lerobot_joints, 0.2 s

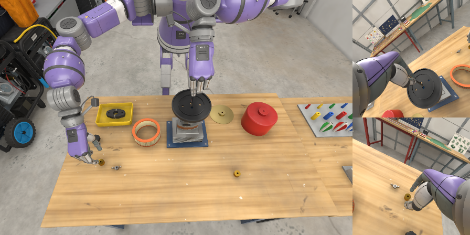R joints 113 52 -90 65 90 -42 16, 680 -329 53, 0 21 -98, 100 1 0, 20, tips 15 22 124, 15 71 125, 6 43 74, -10 40 66. L joints 148 23 -98 96 77 -79 75, 574 10 261, 0 1 -100, -100 0 0, 0, tips 15 -38 125, 17 -54 126, 6 -44 67, -10 -41 59. Torso joints 341. Base. Camera 939 -57 631, -59 2 -81, 3 100 1
{"right_j1.pos": 112.9, "right_j2.pos": 52.1, "right_j3.pos": -90.0, "right_j4.pos": 65.1, "right_j5.pos": 90.2, "right_j6.pos": -42.2, "right_j7.pos": 15.6, "right_grip.pos": 21, "right_thumb_x.pos": 15.1, "right_thumb_y.pos": 21.9, "right_thumb_z.pos": 124.4, "right_index_x.pos": 15.4, "right_index_y.pos": 71.1, "right_index_z.pos": 125.4, "right_middle_x.pos": 6.5, "right_middle_y.pos": 43.3, "right_middle_z.pos": 74.1, "right_ring_x.pos": -9.7, "right_ring_y.pos": 39.7, "right_ring_z.pos": 66.2, "left_j1.pos": 147.6, "left_j2.pos": 23.0, "left_j3.pos": -98.2, "left_j4.pos": 96.4, "left_j5.pos": 77.5, "left_j6.pos": -79.1, "left_j7.pos": 75.1, "left_grip.pos": 0, "left_thumb_x.pos": 15.4, "left_thumb_y.pos": -38.3, "left_thumb_z.pos": 124.7, "left_index_x.pos": 16.5, "left_index_y.pos": -54.4, "left_index_z.pos": 126.3, "left_middle_x.pos": 6.3, "left_middle_y.pos": -43.6, "left_middle_z.pos": 66.8, "left_ring_x.pos": -9.9, "left_ring_y.pos": -41.4, "left_ring_z.pos": 59.2, "t1.pos": 340.6, "forward.pos": 0.0, "left.pos": 0.0, "turn_left.pos": 0.0}

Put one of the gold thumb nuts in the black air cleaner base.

{"right_j1.pos": 113.0, "right_j2.pos": 52.2, "right_j3.pos": -90.2, "right_j4.pos": 65.5, "right_j5.pos": 89.7, "right_j6.pos": -42.0, "right_j7.pos": 16.2, "right_grip.pos": 21, "right_thumb_x.pos": 15.1, "right_thumb_y.pos": 22.9, "right_thumb_z.pos": 124.0, "right_index_x.pos": 14.9, "right_index_y.pos": 71.1, "right_index_z.pos": 125.4, "right_middle_x.pos": 6.8, "right_middle_y.pos": 43.4, "right_middle_z.pos": 74.0, "right_ring_x.pos": -9.8, "right_ring_y.pos": 39.6, "right_ring_z.pos": 66.2, "left_j1.pos": 146.5, "left_j2.pos": 22.3, "left_j3.pos": -98.6, "left_j4.pos": 96.9, "left_j5.pos": 76.3, "left_j6.pos": -78.7, "left_j7.pos": 76.6, "left_grip.pos": 0, "left_thumb_x.pos": 16.1, "left_thumb_y.pos": -44.7, "left_thumb_z.pos": 122.8, "left_index_x.pos": 17.6, "left_index_y.pos": -47.6, "left_index_z.pos": 123.6, "left_middle_x.pos": 6.3, "left_middle_y.pos": -43.7, "left_middle_z.pos": 67.3, "left_ring_x.pos": -9.9, "left_ring_y.pos": -41.4, "left_ring_z.pos": 59.1, "t1.pos": 340.6, "forward.pos": 0.1, "left.pos": -0.2, "turn_left.pos": 0.0}
